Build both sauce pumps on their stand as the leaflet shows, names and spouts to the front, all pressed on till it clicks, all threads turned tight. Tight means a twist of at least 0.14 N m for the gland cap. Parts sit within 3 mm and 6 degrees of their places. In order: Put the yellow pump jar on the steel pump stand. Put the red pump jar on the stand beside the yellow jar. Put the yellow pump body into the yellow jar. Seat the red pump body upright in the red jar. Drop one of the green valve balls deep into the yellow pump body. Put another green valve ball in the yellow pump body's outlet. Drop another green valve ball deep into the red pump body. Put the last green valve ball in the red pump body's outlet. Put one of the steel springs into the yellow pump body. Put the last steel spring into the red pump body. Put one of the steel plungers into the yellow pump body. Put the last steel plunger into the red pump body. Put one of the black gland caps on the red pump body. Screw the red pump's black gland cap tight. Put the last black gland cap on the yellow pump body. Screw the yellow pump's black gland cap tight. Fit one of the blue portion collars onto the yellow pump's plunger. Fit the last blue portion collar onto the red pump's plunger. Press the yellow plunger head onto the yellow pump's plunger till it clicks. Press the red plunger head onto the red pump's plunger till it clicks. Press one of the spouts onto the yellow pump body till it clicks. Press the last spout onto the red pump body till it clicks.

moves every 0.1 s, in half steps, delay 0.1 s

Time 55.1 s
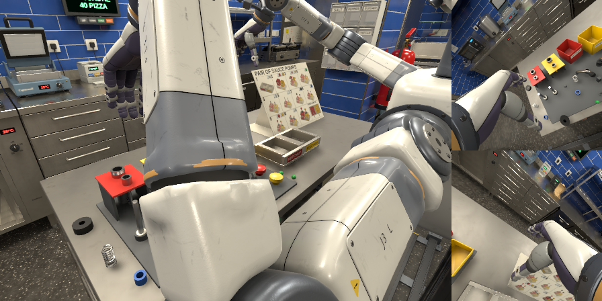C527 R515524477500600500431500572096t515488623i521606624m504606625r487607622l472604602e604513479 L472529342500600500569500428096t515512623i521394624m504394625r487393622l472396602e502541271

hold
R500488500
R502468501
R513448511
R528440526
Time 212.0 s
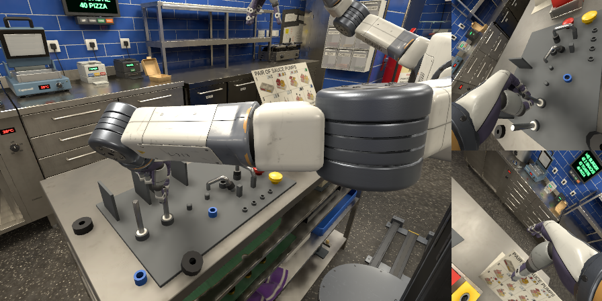C527 R534492499500600500414500552096t515488623i521606624m504606625r487607622l472604602e619490512 L464581362501600500500500400000t515464624i516442625m506456566r490460559l478459553e534521308

L521426523500502500500
L543432546498504501500
L567450571498506501500m500499499r500499499l500500499
L582468590500506500500e512484484
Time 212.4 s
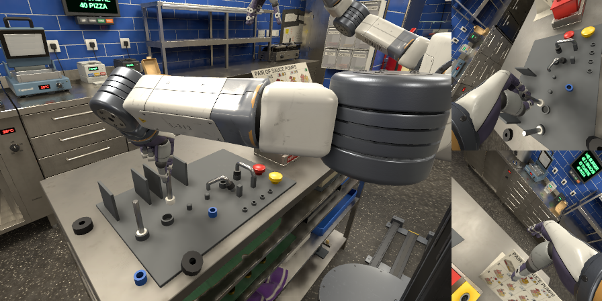C527 R534492499500600500414500552096t515488623i521606624m504606625r487607622l472604602e619490512 L468569367500600500498500400000t515464624i516442625m507456564r490459557l478458552e536518306

L590476598500508500500e508482492
L591476600502508499500
L593478599502506499500
L591476600502506499500
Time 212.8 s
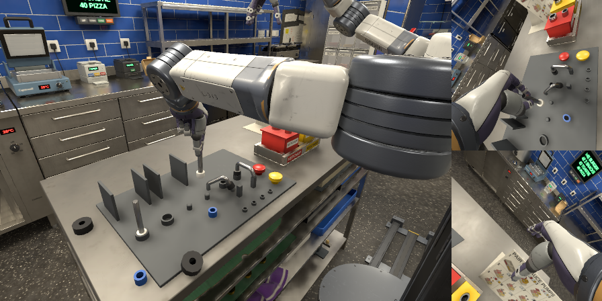C527 R534492499500600500414500552096t515488623i521606624m504606625r487607622l472604602e619490512 L485563385500600499493499400001t515464624i516442625m507455563r490458556l478458551e537515304

L590476598499508498500e485476529
L590476598499508498500e481474536
L593476599500506500500e479470545
L593476599502506499500e477470554
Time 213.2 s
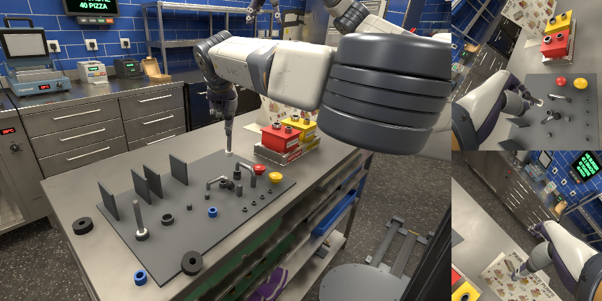C527 R534492499500600500414500552096t515488623i521606624m504606625r487607622l472604602e619490512 L503558405500600499489499401001t515464624i516442625m507455563r490458556l478459551e534511310

L593476599500506500500e476466564
L591476600500508500500e476464573
L591476600502508499500e478464580
L591478600502506499500e482460590
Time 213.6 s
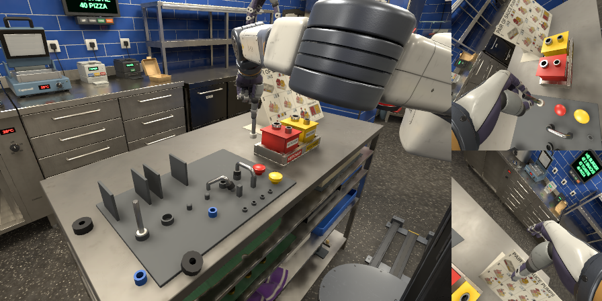C527 R534492499500600500414500552096t515488623i521606624m504606625r487607622l472604602e619490512 L522553426500600499484499401001t515464624i516442625m507455563r490458556l478459551e529504322

L591476600500506500500e486460597
L591476600500506500500e494456603
L591476600502508499500e502458607
L593476599502508499500e508460610
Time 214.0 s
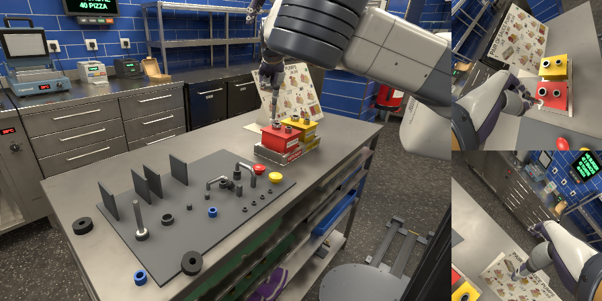C527 R534492499500600500414500552096t515488623i521606624m504606625r487607622l472604602e619490512 L540549446500600499480499402001t515464624i516442625m507455563r490458556l478459551e527496341

L590478598502506499500e515466610
L581484588500506500500e521472602
L567496573e521482586
L547514552e515494562
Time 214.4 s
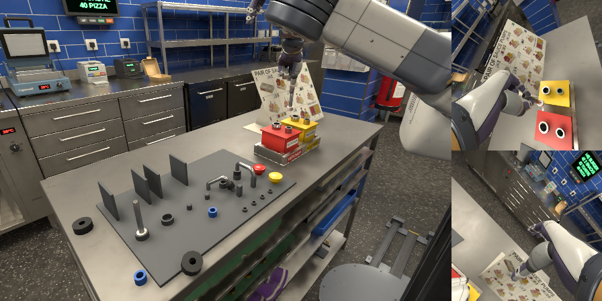C527 R534492499500600500414500552096t515488623i521606624m504606625r487607622l472604602e619490512 L558544465500600499475499403001t515464624i516442625m507455563r490458556l478459551e530488364

L526532528502502499500e505506536
L509534510e500510516
L502520501
hold
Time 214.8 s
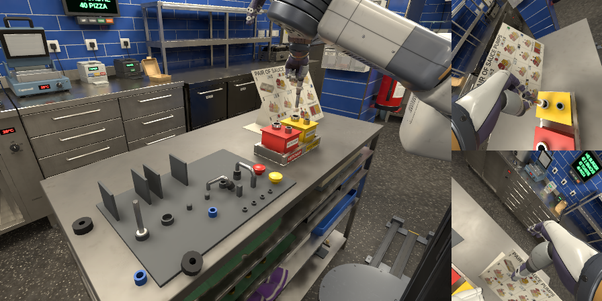C527 R534492499500600500414500552096t515488623i521606624m504606625r487607622l472604602e619490512 L565549473500600500473499404001t515464624i516442625m507455563r490458556l478459551e532488373

hold
L500500500
hold
hold
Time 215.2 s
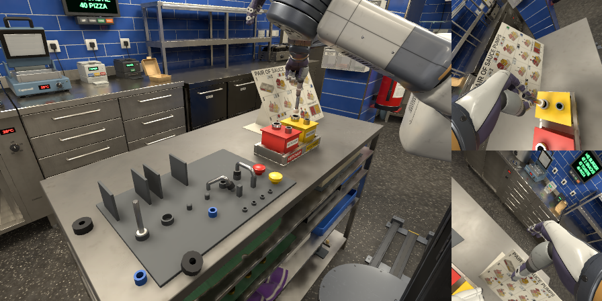C527 R534492499500600500414500552096t515488623i521606624m504606625r487607622l472604602e619490512 L565550473500600500473500404001t515464624i516442625m507455563r490458556l478459551e532489373

hold
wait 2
L498502499501500498500
L498506499503500497500
L498510499
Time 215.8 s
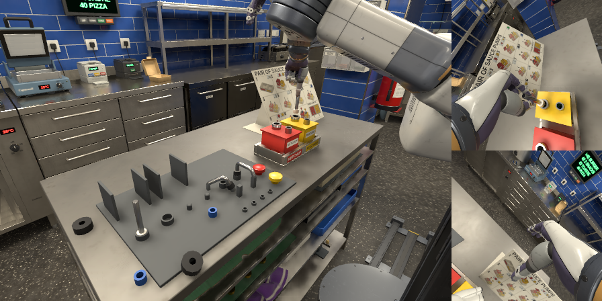C527 R534492499500600500414500552096t515488623i521606624m504606625r487607622l472604602e619490512 L565550473501600501473501404001t515464624i516442625m507455563r490458556l478459551e531490372

L499510498
L500510500
L500508500
hold
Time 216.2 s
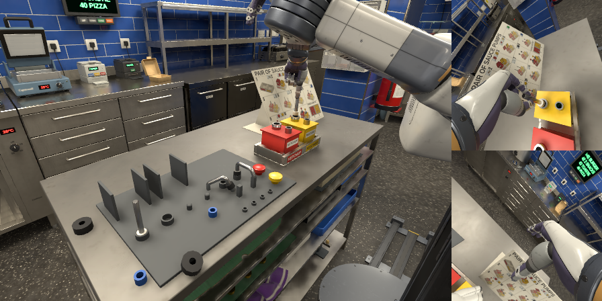C527 R534492499500600500414500552096t515488623i521606624m504606625r487607622l472604602e619490512 L565552472501600501473502404001t515464624i516442625m507455563r490458556l478458551e531490372

L500504500
hold
L500504500
hold
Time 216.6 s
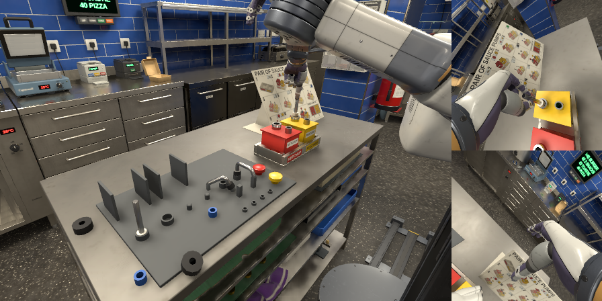C527 R534492499500600500414500552096t515488623i521606624m504606625r487607622l472604602e619490512 L565553472501600501473502404001t515464624i516442625m507455563r490458556l478459551e531491372

L500504500
hold
L500504500
hold
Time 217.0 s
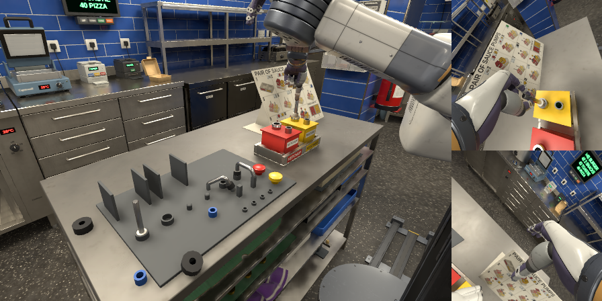C527 R534492499500600500414500552096t515488623i521606624m504606625r487607622l472604602e619490512 L565554473501600501473502404001t515464624i516442625m507455563r490458556l478459551e530491372

L502504499
L500506500
hold
L499506498
L499506498
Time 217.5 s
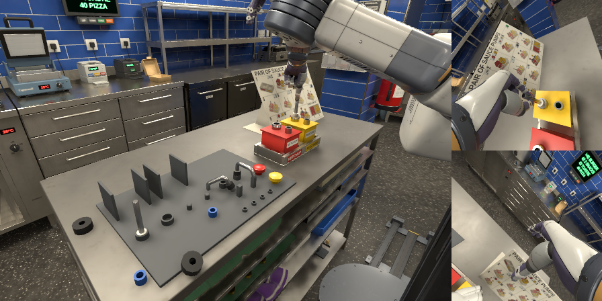C527 R534492499500600500414500552096t515488623i521606624m504606625r487607622l472604602e619490512 L565554473501600502473502404000t515464624i516442625m507455563r490458556l478458551e530491373

L500508500
L498500501
hold
hold
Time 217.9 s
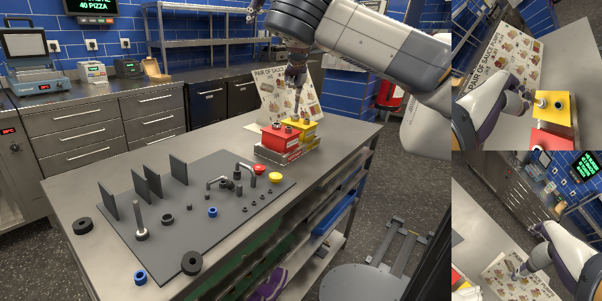C527 R534492499500600500414500552096t515488623i521606624m504606625r487607622l472604602e619490512 L565554472501600502473502404000t515464624i516442625m507455563r490458556l478459551e530491373

L500500500
hold
hold
Lt502486496i503515495r499499500
Lt502479492i504522491l501500501
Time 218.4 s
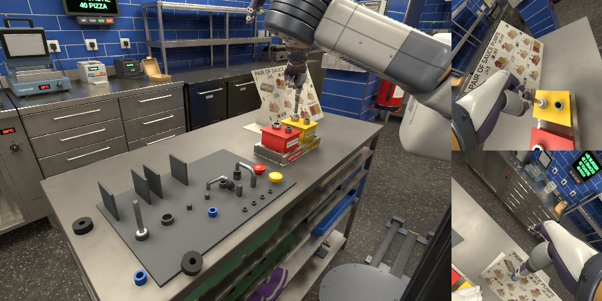C527 R534492499500600500414500552096t515488623i521606624m504606625r487607622l472604602e619490512 L565554472501600501473502404000t515464624i516442625m507455563r490458556l478459551e530491372

Lt503478491i504522490l501500500
L500504500502500499500t502477491i503522490
L500508500
L500512500
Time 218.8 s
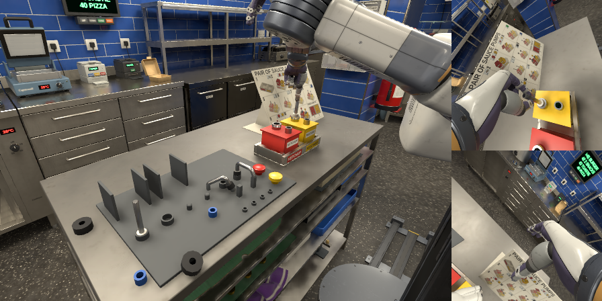C527 R534492499500600500414500552096t515488623i521606624m504606625r487607622l472604602e619490512 L565554472501600502473503404000t516463624i518443625m507455563r490457556l478458551e530491372

L500516500
L500520500
L498522501
L498524499t505478491i501523489
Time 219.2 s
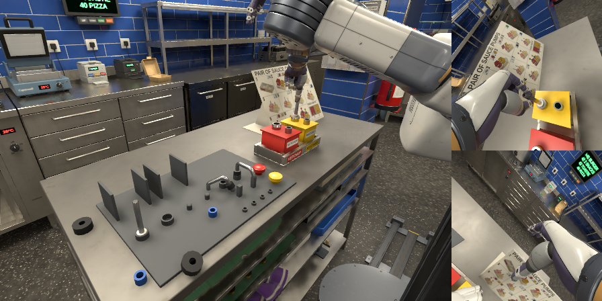C527 R534492499500600500414500552096t515488623i521606624m504606625r487607622l472604602e619490512 L565555473501600503473503404000t514463624i519443625m507455563r490457556l478459551e530492372

L498524499
L498526499
L498526499t508478491i503522490
L499528498
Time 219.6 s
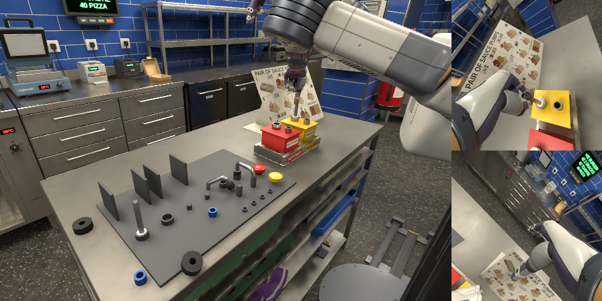C527 R534492499500600500414500552096t515488623i521606624m504606625r487607622l472604602e619490512 L565558473501600503473503404000t512463624i516443625m507455563r490457556l478459551e530493373

L499528498
L500528500
L498526501
L498526499
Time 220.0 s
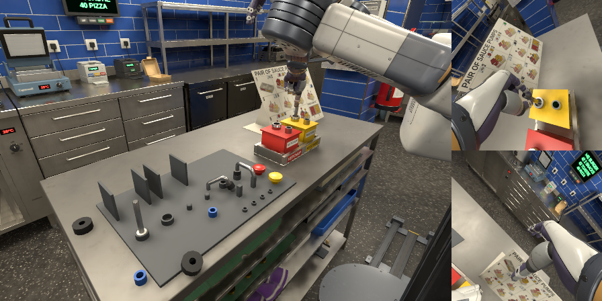C527 R534492499500600500414500552096t515488623i521606624m504606625r487607622l472604602e619490512 L565560473501600503473503404000t514463624i518443625m507455563r490457556l478459551e529494373

L498526499
L498528499t508478491
L499528498
L499528498
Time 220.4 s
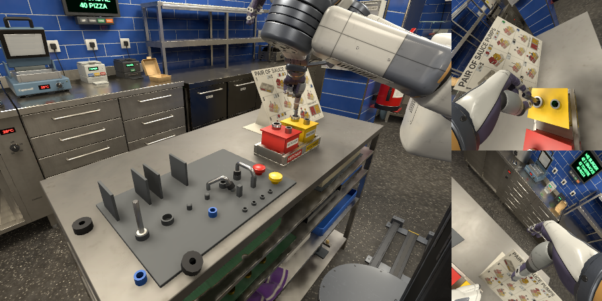C527 R534492499500600500414500552096t515488623i521606624m504606625r487607622l472604602e619490512 L565563473501600503473503404000t514463624i518443625m507455563r490457556l478459551e529495374

L499526498e502502508
L498526499
L498526499
L498500501
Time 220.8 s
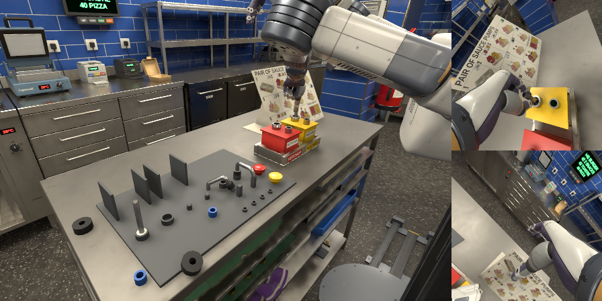C527 R534492499500600500414500552096t515488623i521606624m504606625r487607622l472604602e619490512 L565565473501600503473504404000t515463624i518443625m507455563r490457556l478459551e529495374

hold
hold
hold
hold
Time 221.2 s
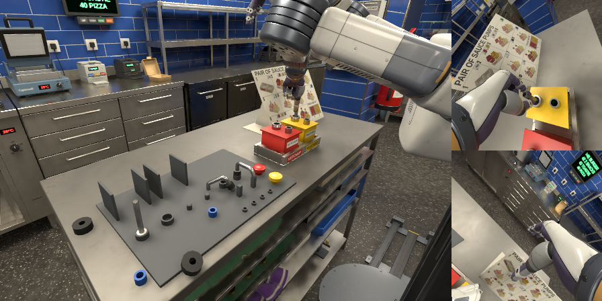C527 R534492499500600500414500552096t515488623i521606624m504606625r487607622l472604602e619490512 L565565473501600502473502404000t516463624i518443625m507455563r490457556l478459551e529496374

hold
Lt505484494i501516493
Lt502495499i500505499
Lt500501500i500499500
Lt500503500i501497500
Lt500506500i500495500m500500501
Lt500508500i499492500m500501505r500502504l501502503
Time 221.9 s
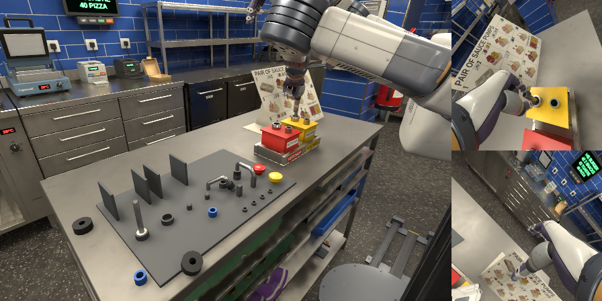C527 R534492499500600500414500552096t515488623i521606624m504606625r487607622l472604602e619490512 L565564473501600502473503404002t515465624i518441625m507455563r490457556l478459551e529496374

Li498494500m500500506r500501504l500502505
L499500498t500503500m500500506r501503504l500501504
Lm500500506r500501505l500500502
Li499500500m500501504r500501505l500500502
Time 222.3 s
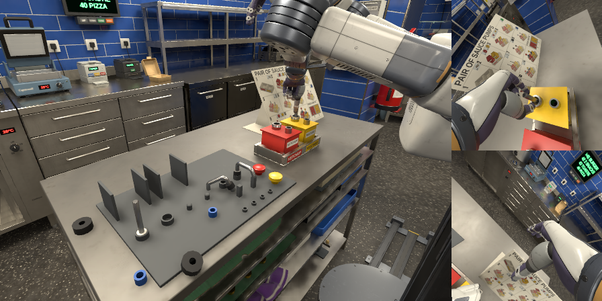C527 R534492499500600500414500552096t515488623i521606624m504606625r487607622l472604602e619490512 L565565473501600502473503404013t515473624i516434625m507456569r490459560l478460555e529496374

Lm500501503r500499503
Lr500500502l500500502
hold
Lr500500501l501500502
L500484500
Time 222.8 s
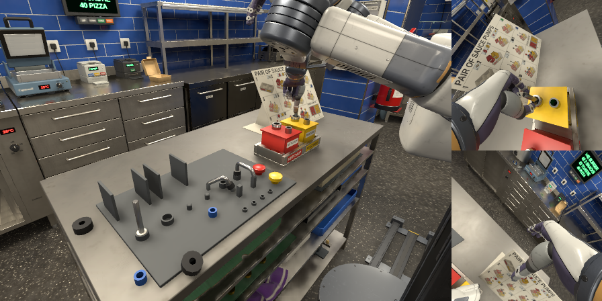C527 R534492499500600500414500552096t515488623i521606624m504606625r487607622l472604602e619490512 L565564472501600502473503404012t515473624i515434625m507457574r490460565l478460558e529496374

L500460500498500501500
L491436490497498503500
L477424475497496503500e505466464
L454438450496490501500e497474435
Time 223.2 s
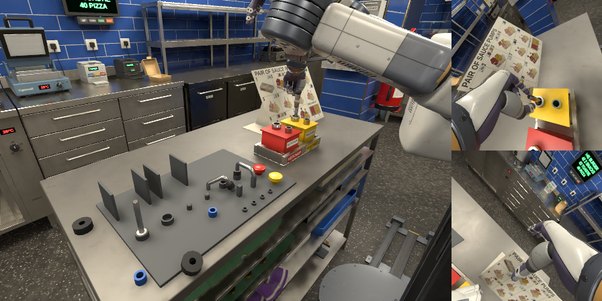C527 R534492499500600500414500552096t515488623i521606624m504606625r487607622l472604602e619490512 L564558472501600501474501404012t515473624i515434625m507457574r490460566l479460559e530493372

L430468425498486501500e490492407
L413500405500482500500e487510388
L404516397500482500500e489522381
L404520395500482500500e496530383
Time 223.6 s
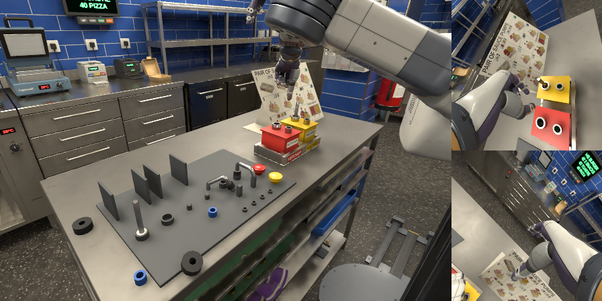C527 R534492499500600500414500552096t515488623i521606624m504606625r487607622l472604602e619490512 L552550458500600500482500402012t515473624i515434625m507457574r490460566l479460559e528491355

L404522395498480501500e503536385
L404522395498480501500e511536387
L406520397500480500500e518536398
L404520395500482500500e524538403
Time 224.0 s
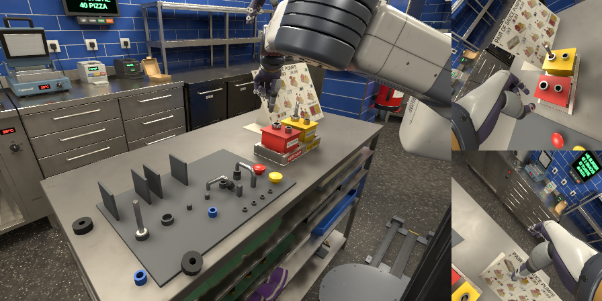C527 R534492499500600500414500552096t515488623i521606624m504606625r487607622l472604602e619490512 L532554437500600500496500400012t515473624i515434625m507457574r490460566l479460559e528497332

L404520395498482501500e526538412
L404522397498480501500e529536422
L402522398500480500500e530534432
L404520397500480500500
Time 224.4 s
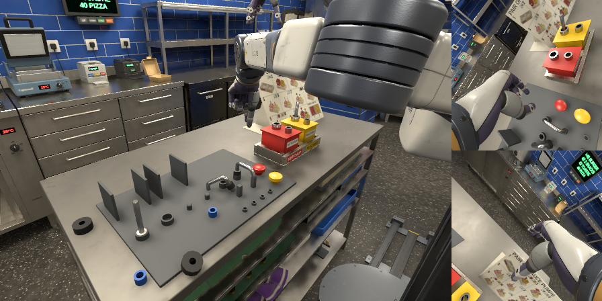C527 R534492499500600500414500552096t515488623i521606624m504606625r487607622l472604602e619490512 L513558416500600500509500400012t515473624i515434625m507457574r490460566l479460559e534505313

L402520396498480501500
L402520396498480501500
L402520396500482500500
L404520395500482500500e518516474
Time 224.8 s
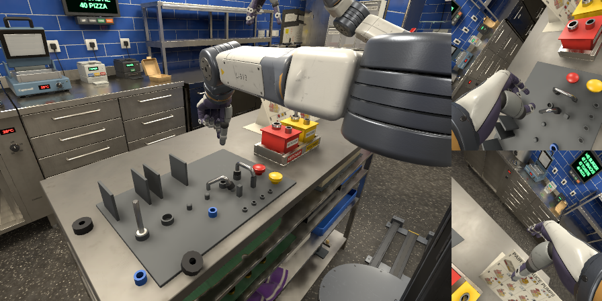C527 R534492499500600500414500552096t515488623i521606624m504606625r487607622l472604602e619490512 L493562395500600500523500403012t515473624i515434625m507457574r490460566l479460559e539512302

L404520395498480501500e512506484
L402520396499480502500
L404522395500480500500
L407522401500482500500
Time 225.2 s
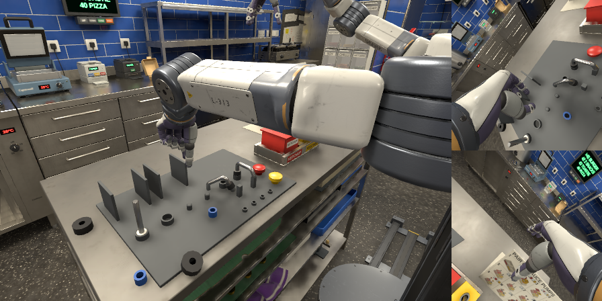C527 R534492499500600500414500552096t515488623i521606624m504606625r487607622l472604602e619490512 L473566374500600500536500407012t515473624i515434625m507457574r490460566l479460559e542515298

L411518406498482501500
L427516422499486502500
L448510444501488502500e484496519
L468506467e491498513
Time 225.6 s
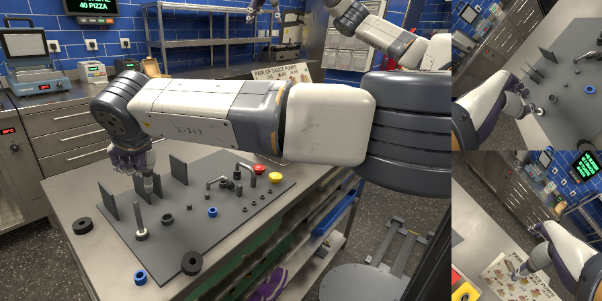C527 R534492499500600500414500552096t515488623i521606624m504606625r487607622l472604602e619490512 L456570355501600500547500412012t515473624i515434625m507457574r490460566l479460559e539517301

L486500487e494496508
L497502497498500501500e497500503
L500500500
hold
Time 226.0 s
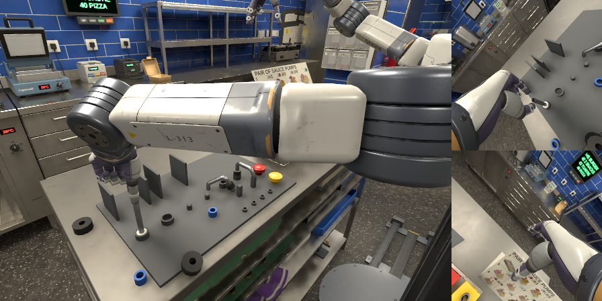C527 R534492499500600500414500552096t515488623i521606624m504606625r487607622l472604602e619491512 L452571351500600500549500413012t515473624i515434625m507457574r490460566l479460559e538517303

hold
hold
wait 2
L502522499
L502544499
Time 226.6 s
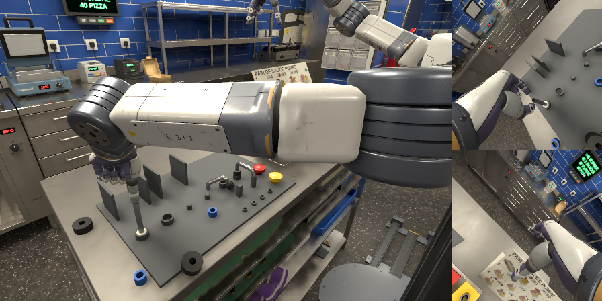C527 R534492499500600500414500552096t515488623i521606624m504606625r487607622l472604602e619490512 L452571351500600500549500413012t515473624i515434625m507457574r490460566l479460559e538517303

L501556498
L500548500
L500530500
L500512500
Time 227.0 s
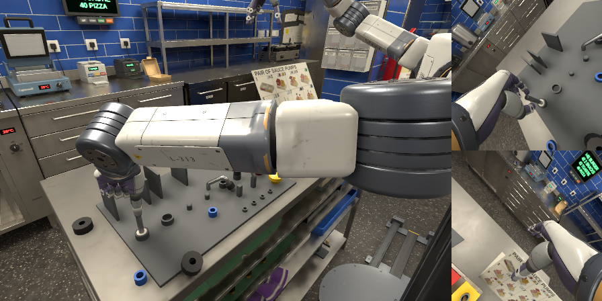C527 R534492499500600500414500552096t515488623i521606624m504606625r487607622l472604602e619490512 L452581350500600500549500413012t515473624i515434625m507457574r490460566l479460559e537520303

hold
Lt500496500i500505500
hold
Lt499496500i500505500
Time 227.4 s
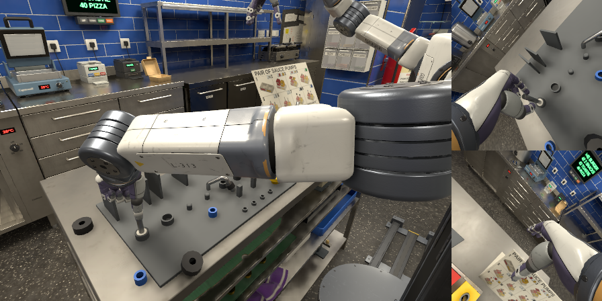C527 R534492499500600500414500552096t515488623i521606624m504606625r487607622l472604602e619490512 L452582350500600500549500413011t515472624i515435625m507457574r490460566l479460559e537520303

Lt500496500i501505500
Lt500496500i501505500
Lt500496500i501505500
Lt500496500
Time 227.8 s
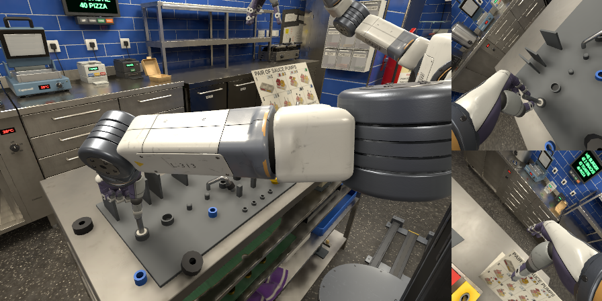C527 R534492499500600500414500552096t515488623i521606624m504606625r487607622l472604602e619490512 L452582350500600500549500413003t515467624i516441626m507457574r490460566l479460559e537520303

Lt500497499i500504499
Lt501493498i501508497m500500498r500500498l500500498
Lt501491497i501510496m500500497r500500497
Lm500500497l501500497
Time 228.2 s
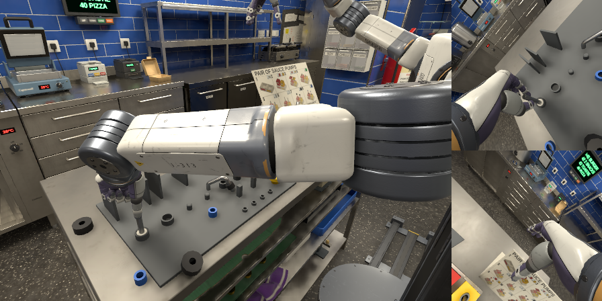C527 R534492499500600500414500552096t515488623i521606624m504606625r487607622l472604602e619490512 L452582350500600500549500413001t515466624i516443626m507457573r490460566l479460559e537520303

Lt501489497i502510497m500500497r500500497
Lm500500497r500500497l501499498
Lm500500497r500500497l500500498
hold
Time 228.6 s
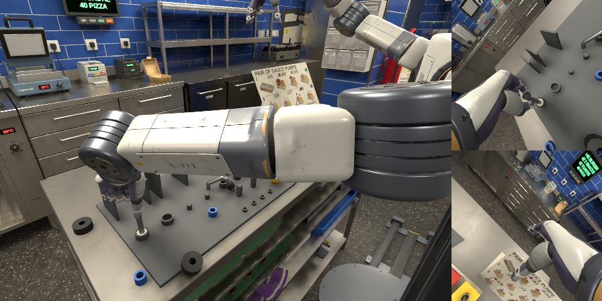C527 R534492499500600500414500552096t515488623i521606624m504606625r487607622l472604602e619490512 L452582350500600500549500413000t515465624i516443626m507457569r490460562l479460556e537520303

Lm500500497r500500497l500500498
L500488500
L501464502
L507450511m500499497r500499498l500499498
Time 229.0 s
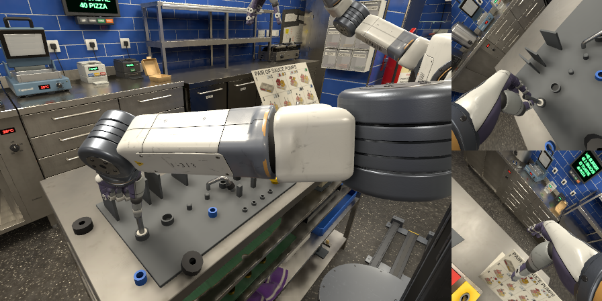C527 R534492499500600500414500552096t515488623i521606624m504606625r487607622l472604602e619490512 L452581350500600500549500413000t515465624i517443626m507456566r490460559l479460553e537520303

L523452523500504500500
L543462546500510500500e514482484
L562468570500516500500r499499499l500499499
L577474587500520500500
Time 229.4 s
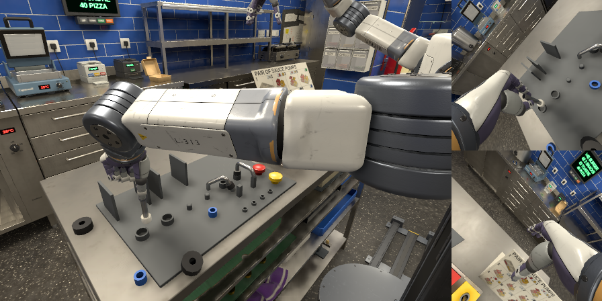C527 R534492499500600500414500552096t515488623i521606624m504606625r487607622l472604602e619490512 L456572355500600500547500412001t515465624i517443626m507455563r491459557l478459551e539517301

L586474597500522500500
L588472599499522498500r500498499
L591472600501522498500e496486507
L591474600502522499500e493480512
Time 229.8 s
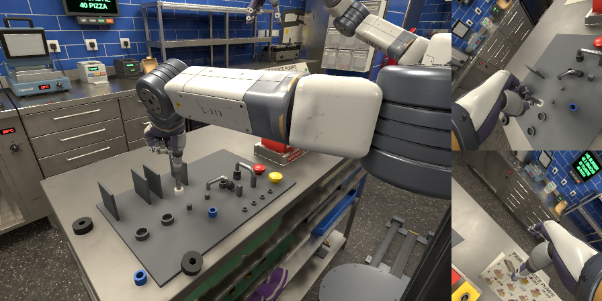C527 R534492499500600500414500552096t515488623i521606624m504606625r487607622l472604602e619490512 L473567374500600499533500406001t515465624i517443626m507455563r490458556l478458551e541516299

L589474600500522500500e485478523
L589474600499522498500e481476530
L589472600499522498500
L590474598502522499500
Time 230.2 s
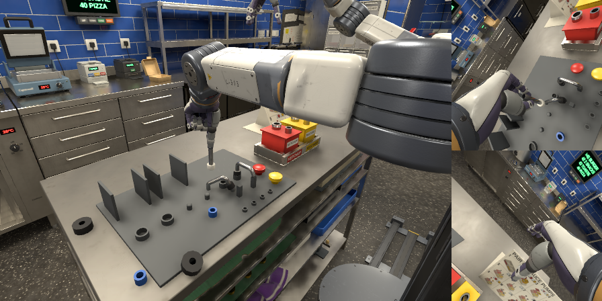C527 R534492499500600500414500552096t515488623i521606624m504606625r487607622l472604602e619490512 L491562394500600499519499402001t515465624i517443626m507455563r490457556l478458551e539511303

L591472600502524499500
L591474600502524499500e472466559
L589472600500522500500e473458569
L589474600500522500500e474460575
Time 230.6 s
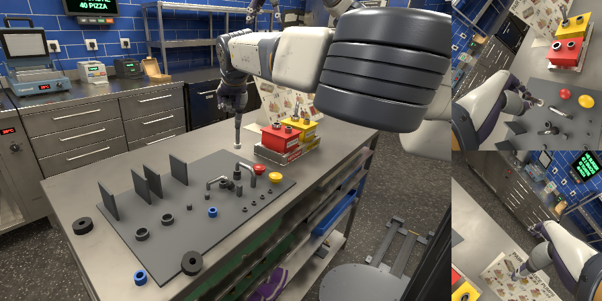C527 R534492499500600500414500552096t515488623i521606624m504606625r487607622l472604602e619490512 L509556414500600500503500400001t515465624i517443626m507455563r490457556l478458551e534506313

L588474599499522498500e475468583
L588474599499522498500e478468589
L588474599502522499500e484468593
L582476592502520499500t502490497e489470592
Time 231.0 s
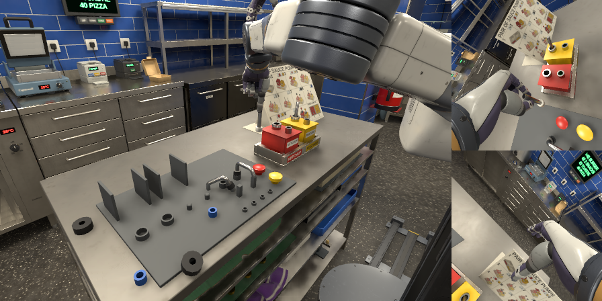C527 R534492499500600500414500552096t515488623i521606624m504606625r487607622l472604602e619490512 L527551434500600499487499401001t515465624i517443626m507455563r490457556l478458551e529498329

L571478578502516499500e495476582
L550492557500512500500
L530512533500508500500
L512520515
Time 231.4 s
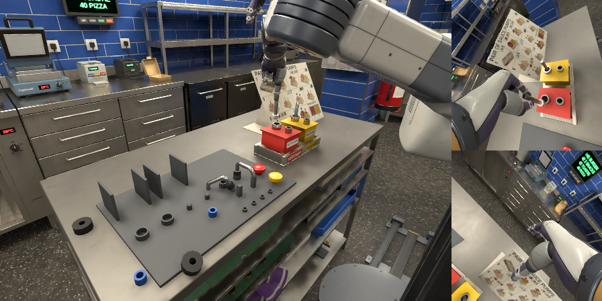C527 R534492499500600500414500552096t515488623i521606624m504606625r487607622l472604602e619490512 L542547450500600499475499403001t516465624i517443626m507455563r490457556l478458551e527493346

hold
L502504499502500499500
hold
hold
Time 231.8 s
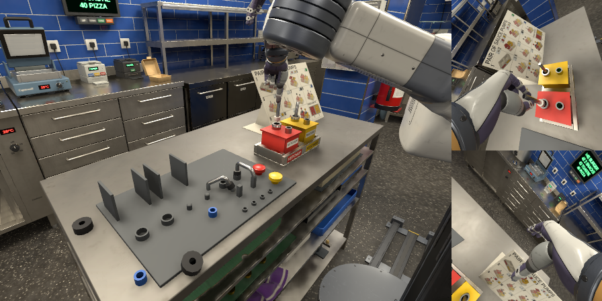C527 R534492499500600500414500552096t515488623i521606624m504606625r487607622l472604602e618490512 L543550452500600500474500403001t516465624i517443626m507455563r490457556l478458551e527494348

hold
hold
hold
hold
